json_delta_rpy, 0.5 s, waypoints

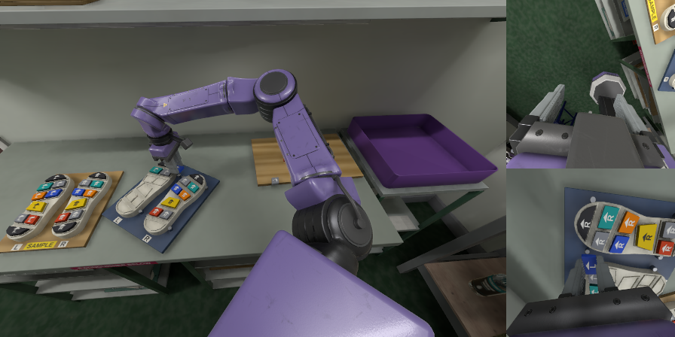R 574 -261 933, -1 -1 -100, -44 90 0, 23. L 485 332 1130, 0 0 -100, 0 -100 0, 94. Base. Head -54 48. Camera 97 -63 1417, 39 -54 -75, -81 -59 0

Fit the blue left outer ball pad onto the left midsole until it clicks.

{"right": {"position": {"x": 40.6, "y": 59.8, "z": -12.2}, "rotation": {"roll": 0.5, "pitch": -0.5, "yaw": -5.7}, "grip": 0.00}, "left": {"position": {"x": -0.3, "y": -0.3, "z": 0.2}, "rotation": {"roll": -0.1, "pitch": 0.0, "yaw": 0.0}}}
